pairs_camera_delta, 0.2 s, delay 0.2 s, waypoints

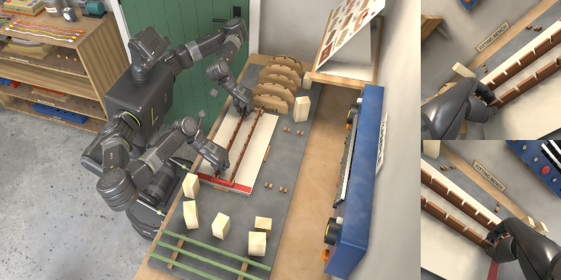R 34 96 1234, 10 65 75, 92 22 -31, 2, tips 15 38 124, 23 55 125, 6 55 125, -10 43 56, -22 42 51. L 141 -113 1400, 11 65 75, -92 -22 32, 1, tips 15 -38 125, 24 -54 125, 7 -54 125, -10 -43 56, -22 -42 51. Base. Camera 1071, -8 -64 -76

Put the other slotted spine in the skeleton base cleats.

R: position x=+0 y=-1 z=-2 grip=+3 thumb thumb_x=+0 thumb_y=-1 thumb_z=+0 index index_x=+0 index_y=+2 index_z=+0 middle middle_x=+0 middle_y=+2 middle_z=+0 ring ring_x=+0 ring_y=+0 ring_z=+0 little little_x=+1 little_y=+0 little_z=+0 | L: position x=+0 y=-1 z=-2 rotation rx=+0.4 ry=+0.2 rz=-0.2 grip=+3 thumb thumb_x=+0 thumb_y=+1 thumb_z=+0 index index_x=+0 index_y=-1 index_z=+0 middle middle_x=+0 middle_y=-1 middle_z=+0 ring ring_x=+0 ring_y=+1 ring_z=+0 little little_x=+0 little_y=+0 little_z=+0 | base forward=-1 left=+1 turn_left=+0.0
